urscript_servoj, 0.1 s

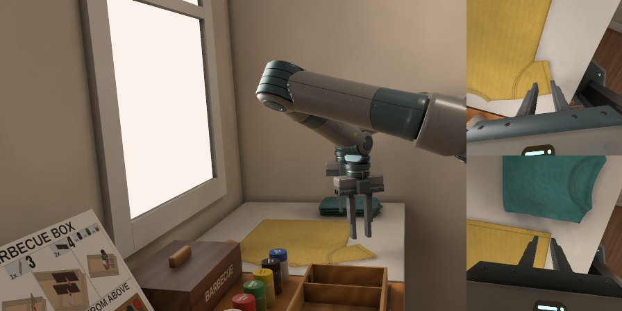R joints 94 42 -103 107 90 -79 135, 586 -219 833, 0 0 -100, -94 -34 0, 32. L joints 110 16 -119 127 -88 60 61, 427 41 838, 0 1 -100, -70 -71 0, 32. Torso joints 622. Base. Camera -111 1262 1258, 62 -77 -13, -79 -61 -8
servoj([1.6480, 0.7336, -1.7965, 1.8676, 1.5698, -1.3864, 2.3529]) # right
rq_move(190) # right
servoj([1.9237, 0.2791, -2.0851, 2.2198, -1.5298, 1.0504, 1.0609]) # left
rq_move(191) # left
set_torso([0.622])
set_base([0.000, 0.000, 0.0000])

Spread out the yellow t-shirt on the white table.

servoj([1.6396, 0.7363, -1.7992, 1.8601, 1.5641, -1.3801, 2.3700]) # right
servoj([1.9044, 0.2712, -2.0939, 2.2191, -1.5603, 1.0390, 1.1324]) # left
set_base([0.000, 0.000, 0.0002])
